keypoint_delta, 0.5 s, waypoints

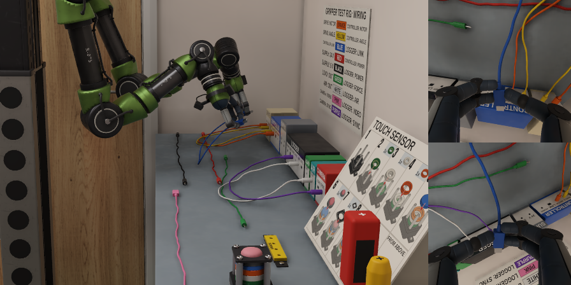R 79 387 1827, 53 81 25, 7 -34 94, 9, tips 0 -16 128, 12 10 130, -12 12 131. L 107 407 2071, 31 95 -6, -8 9 99, 9, tips 0 15 128, 12 -11 130, -12 -13 131. Base. Camera 527, 0 23 97, 100 -1 0

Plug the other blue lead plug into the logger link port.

R502507500500497509499503491t500507497i500494497m500492496 L500507500501499491500500509t500494497i500506497m500507496 B500500500
